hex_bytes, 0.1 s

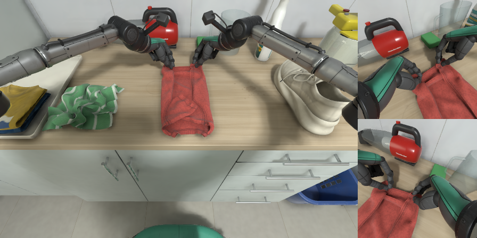R 68 383 549, -44 90 -8, -11 3 99, 0, tips 16 42 123, 23 56 124, 6 56 124, -10 43 56, -22 42 51. L -32 382 536, 45 89 -8, -11 -3 -99, 0, tips 16 -45 122, 23 -53 124, 6 -55 124, -11 -43 56, -22 -42 51. Base. Head 0 46. Camera 1293, 0 80 60, 100 0 0

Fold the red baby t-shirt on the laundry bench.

8207DF7B4800800800FFF8008008008008008008017ED7FB80080080080080080081F8137C18107FF80DFF5800800800800800800800800800800800800800800800800800800800800
